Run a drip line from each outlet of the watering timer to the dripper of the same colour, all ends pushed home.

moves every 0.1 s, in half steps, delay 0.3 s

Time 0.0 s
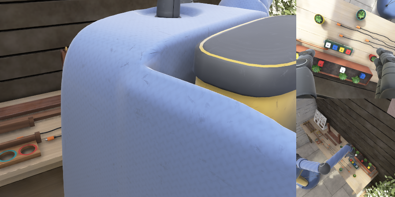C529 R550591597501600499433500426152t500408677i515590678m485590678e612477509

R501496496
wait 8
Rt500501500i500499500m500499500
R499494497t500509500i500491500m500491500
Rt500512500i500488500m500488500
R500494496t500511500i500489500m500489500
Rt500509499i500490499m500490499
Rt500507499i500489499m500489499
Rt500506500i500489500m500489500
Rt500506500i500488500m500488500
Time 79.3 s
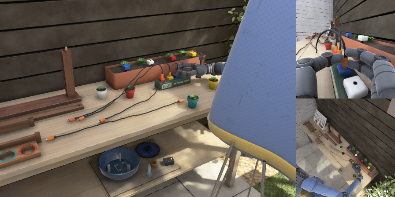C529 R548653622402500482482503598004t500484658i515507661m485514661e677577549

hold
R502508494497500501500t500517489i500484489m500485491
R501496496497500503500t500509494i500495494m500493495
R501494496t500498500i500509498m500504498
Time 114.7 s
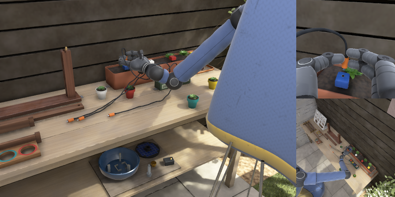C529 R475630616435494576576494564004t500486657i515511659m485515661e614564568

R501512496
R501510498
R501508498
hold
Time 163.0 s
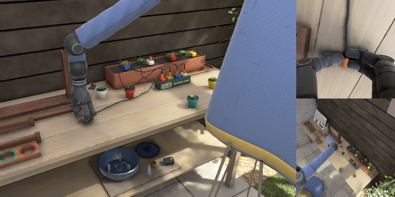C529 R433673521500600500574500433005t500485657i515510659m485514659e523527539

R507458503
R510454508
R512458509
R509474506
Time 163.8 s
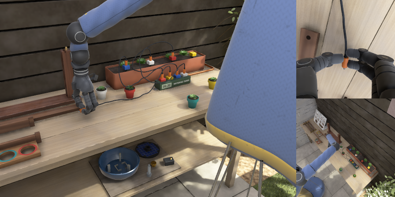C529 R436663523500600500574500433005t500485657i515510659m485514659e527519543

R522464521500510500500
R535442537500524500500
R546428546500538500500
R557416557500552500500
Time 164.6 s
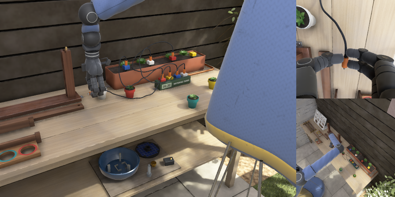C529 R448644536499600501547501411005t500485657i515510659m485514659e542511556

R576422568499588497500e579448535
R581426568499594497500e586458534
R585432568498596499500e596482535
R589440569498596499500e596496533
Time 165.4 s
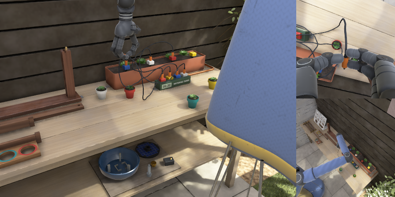C529 R483612567500600500425500434005t500485657i515510659m485514659e584495574

R590478556519590523500e620510512
R590482556521590530500e626512506
R586486555518586535500e622522501
R574490548516572536500e609522495
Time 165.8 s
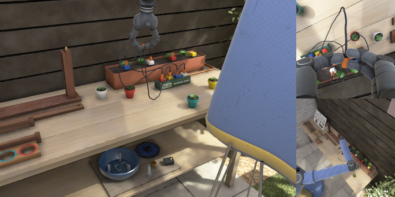C529 R503605581493599514400493499005t500485657i515510659m485514659e610495579

R563492542515560534500
R558492540514556536500
R566494550515560544500
R577496560515566555500
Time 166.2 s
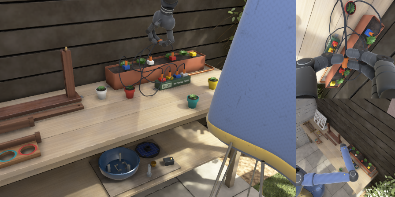C529 R521603594483592535422465552005t500485657i515510659m485514659e637498579

R582496566514566563500
R576496564515558566500
R565498560513546561500
R552498553509534553500
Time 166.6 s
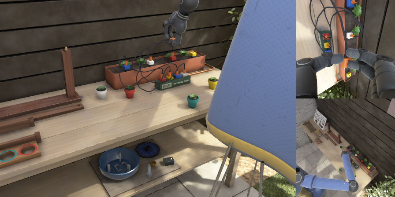C529 R536602606473579556471438573005t500485657i515510659m485514659e661505574

R543498549510528547500
R539498548508526546500
R537498547508520546500
R535500548509516544500
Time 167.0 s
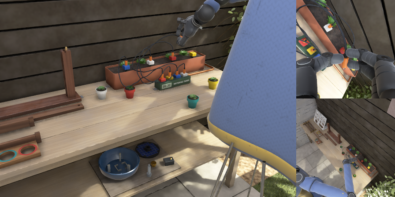C529 R549602620466560572524432569005t500485657i515510659m485514659e686513564

R534498550509516544500
R532500551509516544500
R537502566508514550500e494510504
R539504577508512557500
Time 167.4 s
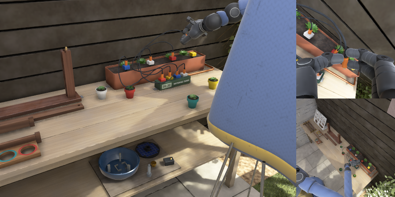C529 R558602631462545581557442559005t500485657i515510659m485514659e698515557

R542508590510512562500
R544518601509510564500
R539520597510508557500
R522516558508504533500
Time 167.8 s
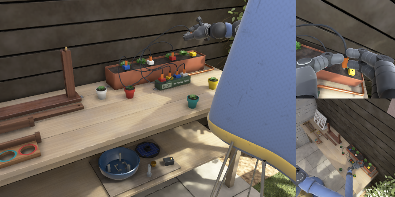C529 R568604649458522588584472547005t500485657i515510659m485514659e696519558

R507512526506500513500
R503508514505500504500
R503510514503500503500
R504510517502500505500
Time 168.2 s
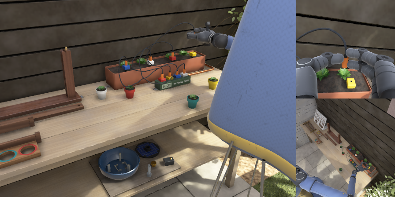C529 R574608664457506590590495544005t500485657i515510659m485514659e689525561

R506510517502502505500
R504510517503502503500
R505510515503500503500
R505508515502500505500e495532496
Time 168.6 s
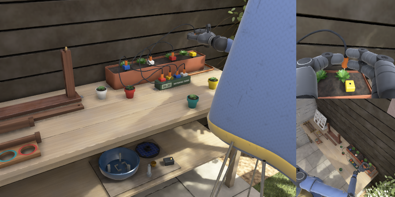C529 R575610668457503590590497543005t500485657i515510659m485514659e687528562

R507508516502500505500e501542492
R509520516e499548491
R507530516e492552493
R505538515e491554490
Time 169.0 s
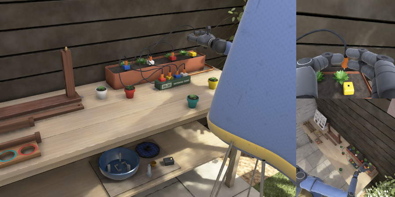C529 R576614672457500590590499543005t500485657i515510659m485514659e685534562

R505542515e489556489
R506542511e483552493
R503540503e481546495
R502526501e487534495
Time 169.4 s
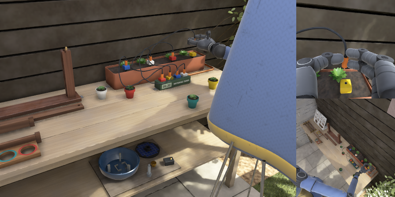C529 R578623677457500590590499543005t500485657i515510659m485514659e684544560

R499508497e490520498
hold
R501494496
hold
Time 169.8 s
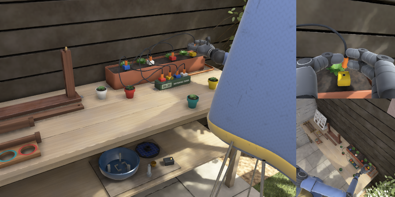C529 R578629678457500590590499543005t500485657i515510659m485514659e682550559

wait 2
R497494497
hold
R500494496
hold
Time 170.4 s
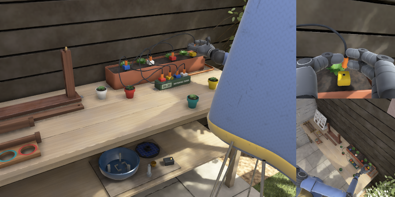C529 R578629678457500590590499543005t500485657i515510659m485514659e682550559

hold
R500500500503500499500
R499506502
R498510499501502498500
R501510498501502498500
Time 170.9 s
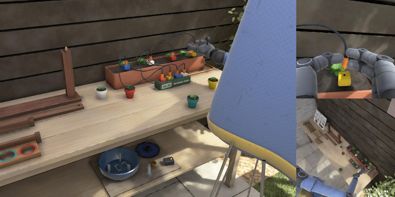C529 R578629678457500590590499543005t500485657i515510659m485514659e682551559

R501512498
R499512497
R499510497
R501506498
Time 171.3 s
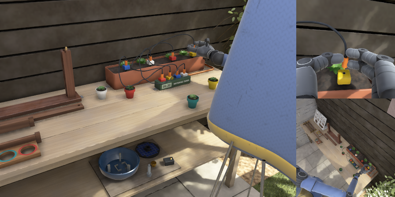C529 R578632678457500591590498543005t500485657i515510659m485514659e681552559

hold
R500498496
hold
hold
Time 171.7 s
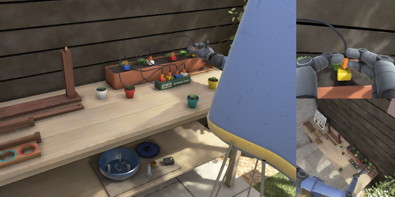C529 R578635678457499590590498543005t500485657i515510659m485514659e679555559

R500504496
R500510496
R500516496
R500520494499500497500
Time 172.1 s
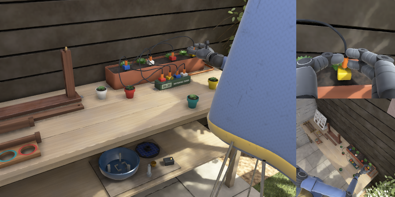C529 R578635678457500591590498542005t500485657i515510659m485514660e679555559

R500524494497500497500
R500526494
Rt500518489i500484491m500484491
hold
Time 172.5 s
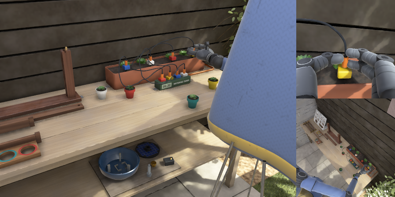C529 R578637678458500591591497542005t500485658i515510659m485514660e678557558

hold
R500510494t500516490i500487492m500486492
R500502496502498501500t500507495i500497496m500495496
R500500496t500496500i500508500m500504500
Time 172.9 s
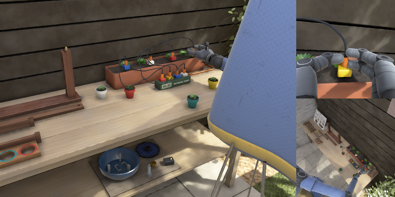C529 R578637678458501591591497542005t500485658i515510659m485514660e678557558

Rt500492501i500512501m500508501
R502500494t500492502i500512501m500508501
R504498491t500494501i500508501m500508501
R508498484t500498500i500503500m500508501
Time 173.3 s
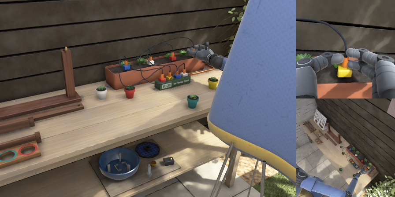C529 R578637678457500590590497543007t500484657i515511659m485515659e678556558

R512496475m500506501
R516492465t500501500i500499500
R517488462m500499500
R511490472m500497500
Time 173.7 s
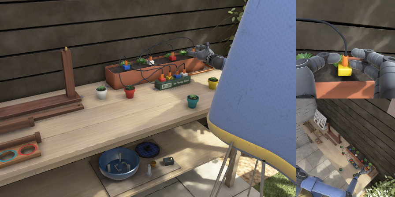C529 R579637677457500590590497543024t500476659i515523660m485523660e679556558

Re495502502
hold
Rm500499500
R501494496
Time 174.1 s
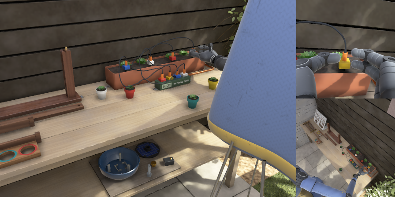C529 R582636670457500590590497543024t500477659i515522660m485524660e684554557

R509484482
R516470463
R525446447494500498500
R529426436488502498500
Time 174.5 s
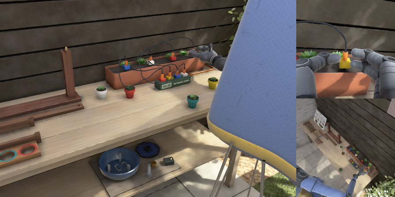C529 R582637670457500590590497543023t500477659i515522660m485522660e683553557

R532412435486500497500
R527414442484498496500
R519430456489498496500
R511452472494500498500
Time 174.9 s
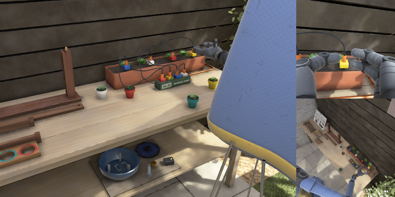C529 R587626660458505591591499542023t500477659i515522660m485522660e694541555

R505476487
hold
R499496497500498500500
R500496496
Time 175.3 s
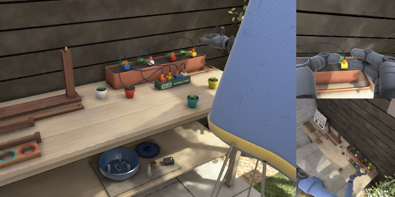C529 R591611650459513590591500542023t500477659i515522660m485522660e706523551

hold
hold
hold
hold
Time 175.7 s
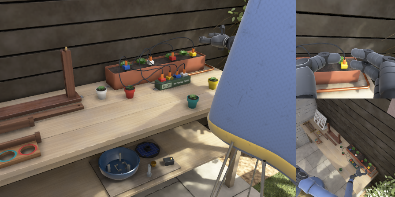C529 R591611650458514590591500542023t500477659i515522660m485522660e706523551

hold
hold
hold
hold
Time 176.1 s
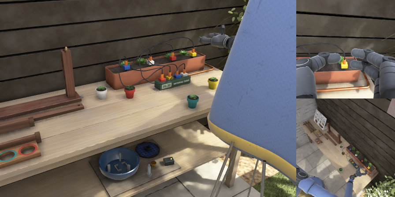C529 R591611650458514590591500543023t500477659i515522660m485522660e706523551

hold
hold
hold
hold
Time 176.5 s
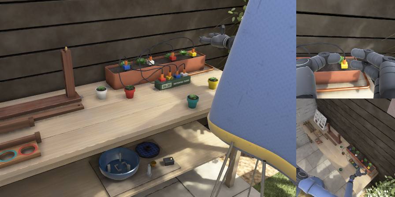C529 R591611650458514590591500543023t500477659i515522660m485522660e706523551

done
